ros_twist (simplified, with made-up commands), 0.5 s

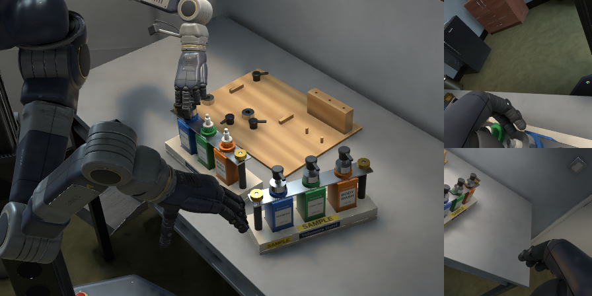R 270 -521 384, 0 0 -100, 98 20 0, 96, tips 15 -12 123, 21 106 124, 4 106 125, -13 107 122, -28 104 102. L 330 123 160, 0 0 -100, 36 93 0, 40, tips 16 -19 124, 24 -74 125, 6 -74 125, -10 -40 63, -22 -40 56. Base. Camera 212 -1287 1160, 10 77 -63, 98 -19 -7

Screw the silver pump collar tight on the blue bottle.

right_twist: {linear: {x: -0.001, y: 0.000, z: 0.000}, angular: {x: 0.00, y: 0.00, z: 0.00}}
right_gripper: {position: 0.096}
right_thumb: {thumb_x: 0.000, thumb_y: 0.000, thumb_z: 0.000}
right_index: {index_x: 0.000, index_y: 0.000, index_z: 0.000}
right_middle: {middle_x: 0.000, middle_y: 0.000, middle_z: 0.000}
right_ring: {ring_x: 0.000, ring_y: 0.000, ring_z: 0.000}
right_little: {little_x: 0.000, little_y: 0.000, little_z: 0.000}
left_twist: {linear: {x: 0.001, y: 0.000, z: 0.000}, angular: {x: 0.00, y: 0.00, z: 0.41}}
left_gripper: {position: 0.027}
left_thumb: {thumb_x: 0.000, thumb_y: -0.011, thumb_z: 0.000}
left_index: {index_x: -0.001, index_y: 0.008, index_z: 0.000}
left_middle: {middle_x: 0.000, middle_y: 0.003, middle_z: 0.000}
left_ring: {ring_x: 0.000, ring_y: 0.000, ring_z: 0.000}
left_little: {little_x: 0.001, little_y: 0.001, little_z: 0.003}
cmd_vel: {linear: {x: 0.000, y: 0.000}, angular: {z: 0.000}}
